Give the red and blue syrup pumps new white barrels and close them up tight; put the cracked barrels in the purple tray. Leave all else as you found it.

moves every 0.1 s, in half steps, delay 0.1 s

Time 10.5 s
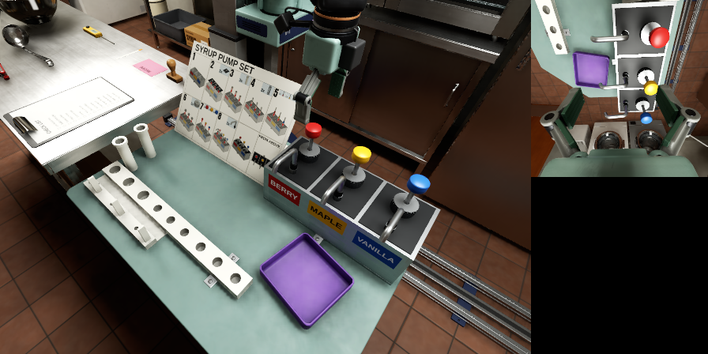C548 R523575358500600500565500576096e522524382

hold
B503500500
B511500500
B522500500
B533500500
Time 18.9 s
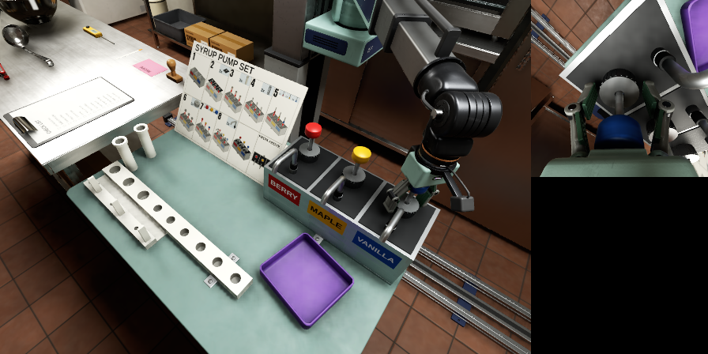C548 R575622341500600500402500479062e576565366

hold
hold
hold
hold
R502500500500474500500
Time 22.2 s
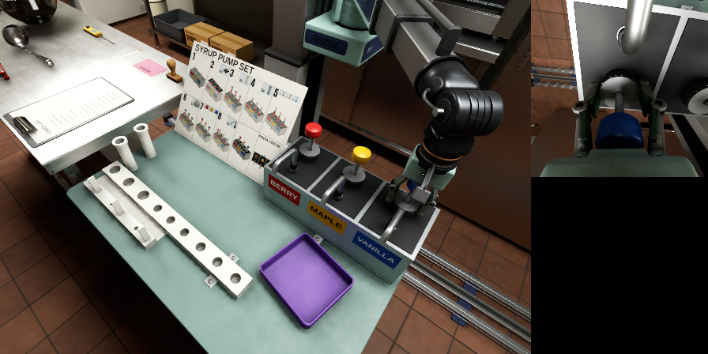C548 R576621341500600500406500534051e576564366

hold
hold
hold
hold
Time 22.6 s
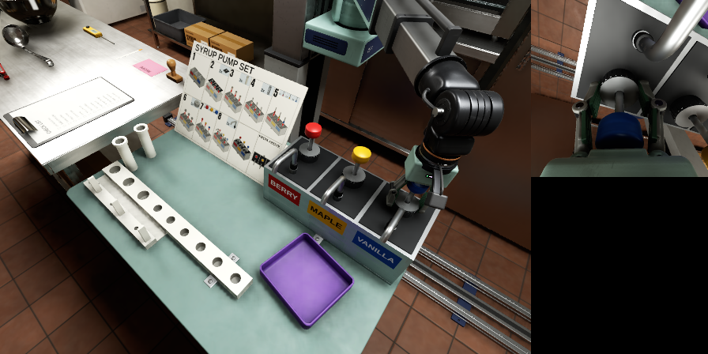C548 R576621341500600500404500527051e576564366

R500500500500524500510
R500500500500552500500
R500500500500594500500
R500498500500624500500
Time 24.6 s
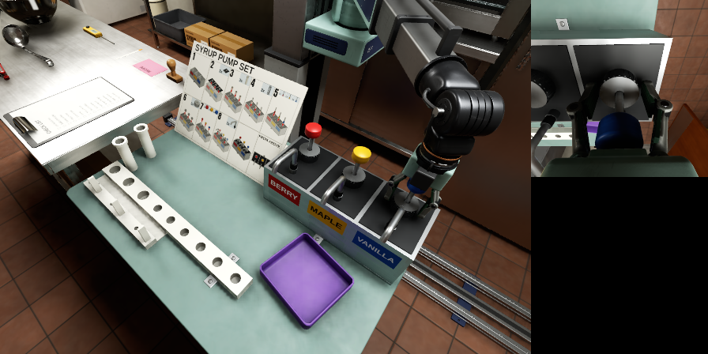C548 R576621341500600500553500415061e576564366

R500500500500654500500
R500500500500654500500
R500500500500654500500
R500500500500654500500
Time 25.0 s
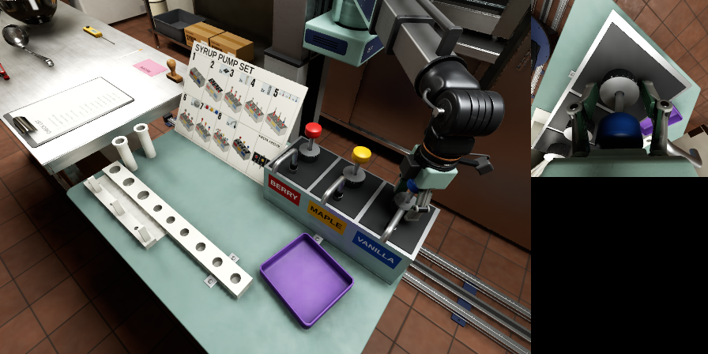C548 R576621341500600500467500406061e576564365

R500500500500654500500
R500500500500650500500
R500500500500628500500
R500500500500600500500
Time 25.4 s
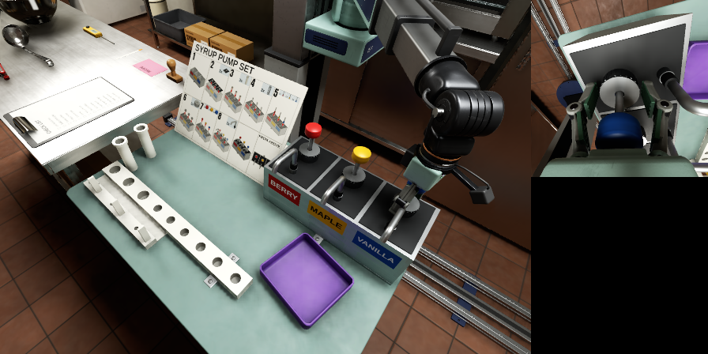C548 R576621341500600500409500460061e576564365

R500500500500562500500
R500500500500526500479
R500500500500486500500
R500500500500448500500
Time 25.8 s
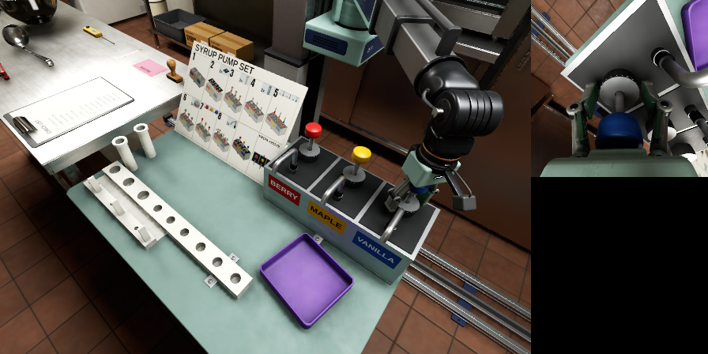C548 R575621341500600500404500472051e576564365

R502500500500408500500
R502500500498376500500
R502500500498356500500
R500500500500348500500
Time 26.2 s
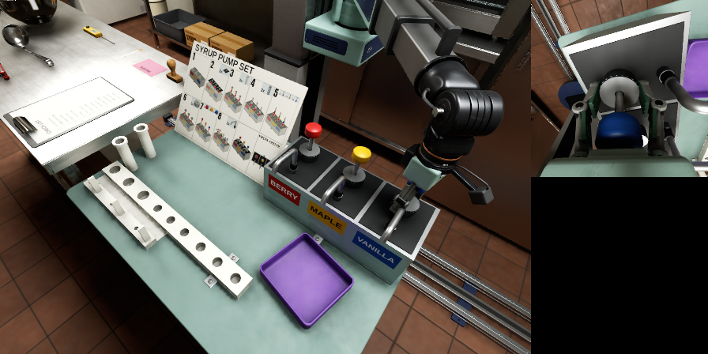C548 R575621341500600500436500423051e576564366

R500500500500348500500
R500500500500346500500
R502500500500346500500
R502500500500346500500
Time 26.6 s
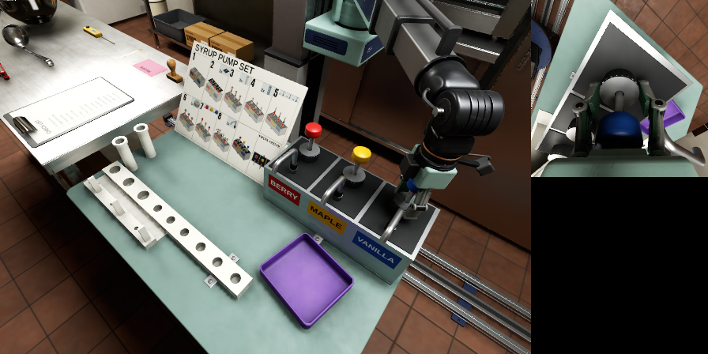C548 R575621341500600500530500405051e576564365

R502500500500346500500
R502500500500346500500
R500500500500346500500
R500500500500346500500
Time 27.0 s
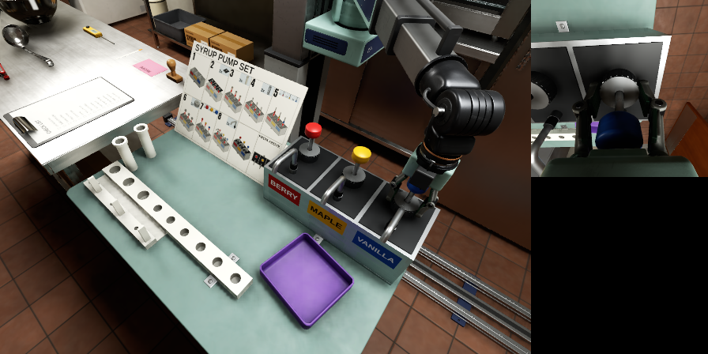C548 R575621341500600500588500453051e576564365

R500500500500346500500
R502500500500346500500
R502500500500346498500
R502500500500346498500
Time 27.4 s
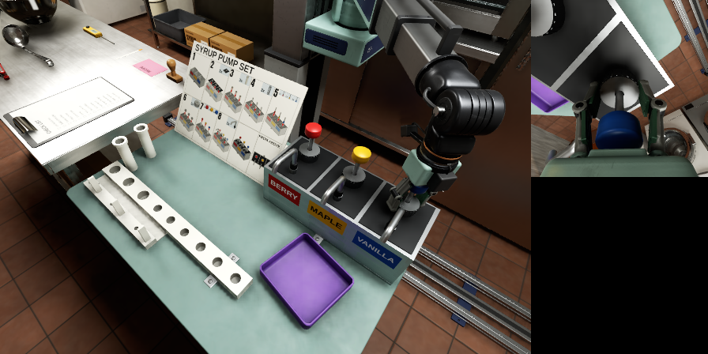C548 R575621341500600500592500540051e576564366

R500500500500346500500
R500500500500346500500
R500500500500346500500
R500500500500346500500
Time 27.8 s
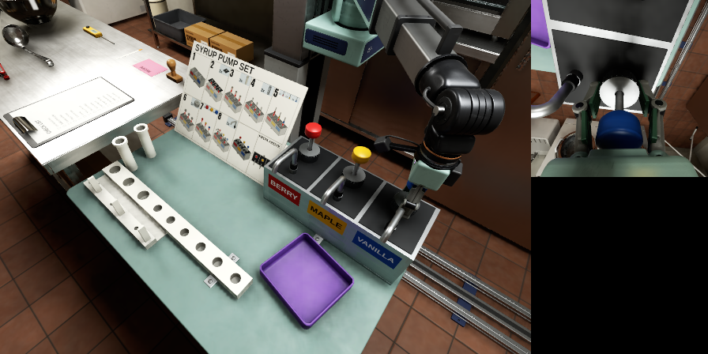C548 R575621341500600500516500599051e576564366

R502500500500346500500
R502500500500346500500
R502500500500348500500
R500500500500352500500
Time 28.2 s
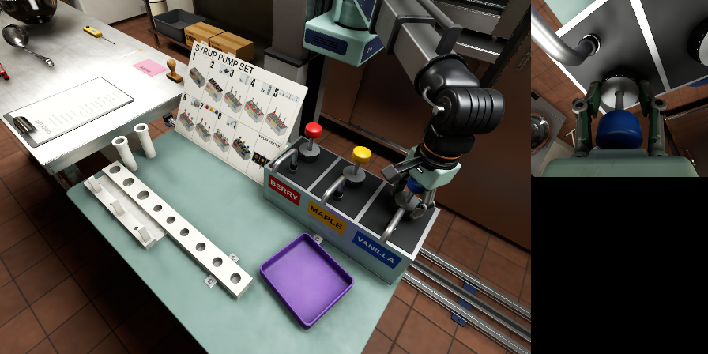C548 R575620341500600500434500575051e576563366

R500500500500372500500
R500500500500398500500
R500500500500436500500
hold
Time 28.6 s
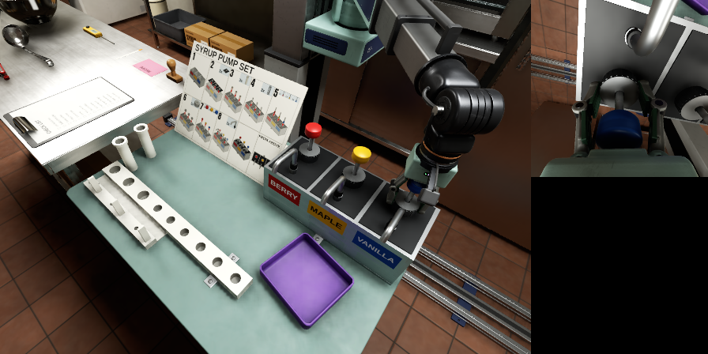C548 R575620341500600500405500531051e576563366

hold
hold
hold
R502500500500526500510
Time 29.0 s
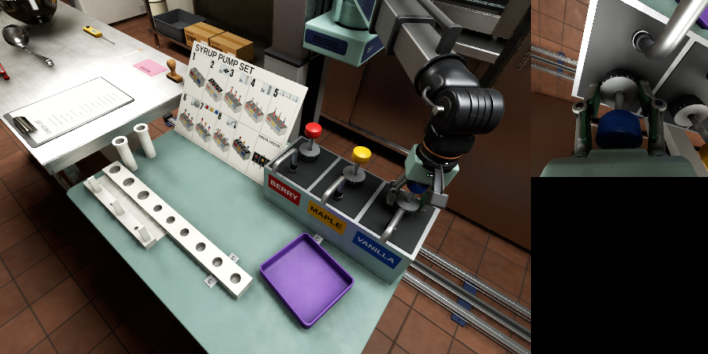C548 R575620341500600500404500526051e576563366

R502500500500554500500
R502500500500594500500
R500500500500624500500
R498500500500644500500
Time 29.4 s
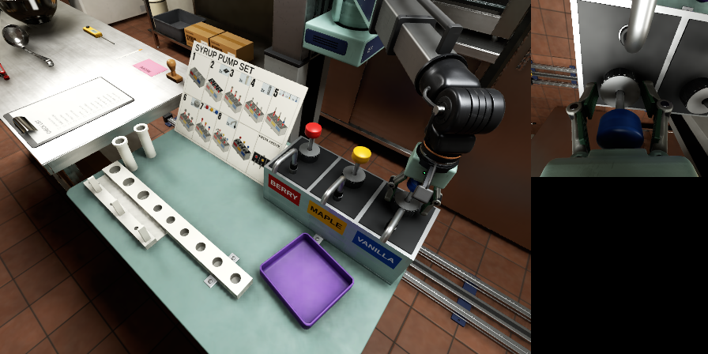C548 R576620341500600500424500565061e576563366

R500500500500650500500
R500500500502652500500
R500500500502654500500
R500500500500654500500
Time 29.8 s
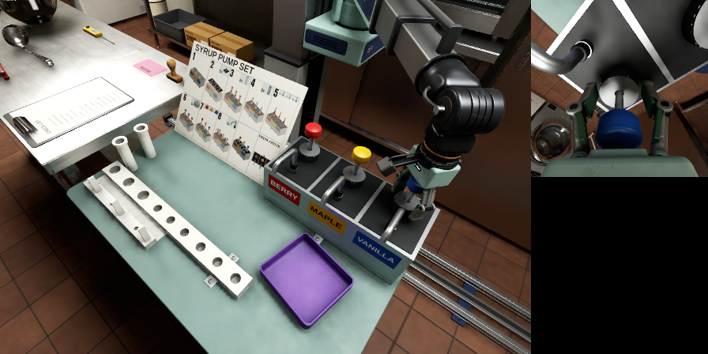C548 R576620341500600500502500600061e576563366

R500500500500654500500
R500500500500654500500
R500500500500654500500
R500500500500654500500
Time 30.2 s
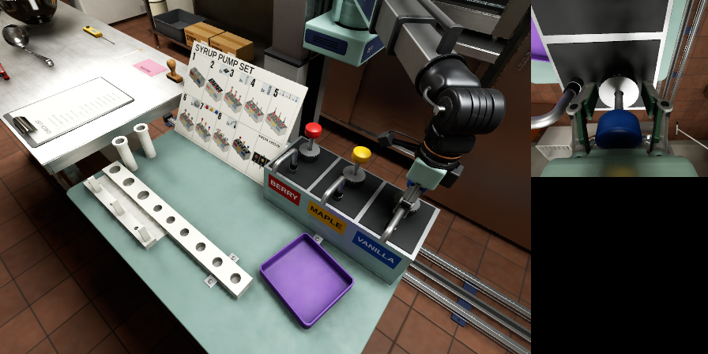C548 R576620341500600500585500552061e576563366

R500500500500654500500
R500500500500654500500
R500500500500652500500
R500500500500652500500
